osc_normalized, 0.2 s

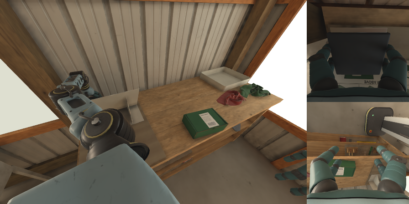R 499 -57 1117, -14 14 -98, -99 -1 14, 85, tips 19 -51 131, 19 51 131, -19 51 131, -19 -51 131. L -16 818 959, 1 10 -99, 100 -8 0, 112, tips 19 68 129, 19 -66 130, -19 -67 130, -19 69 129. Base. Head 60 42. Camera 94 81 1483, 37 64 -67, 87 -50 0

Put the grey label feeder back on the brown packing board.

[0.000, 0.000, 0.000, 0.000, 0.000, 0.000, -0.53, 0.000, 0.000, 0.000, 0.000, 0.000, 0.000, 0.000, 0.000, 0.000, 0.000, 0.000, 0.000, -0.019, 0.008, -0.049, 0.000, 0.000, 0.000, -0.84, 0.000, 0.000, 0.000, 0.000, 0.000, 0.000, 0.000, 0.000, 0.000, 0.000, 0.000, 0.000, 0.000, 0.000, 0.000, 0.000, 0.000]
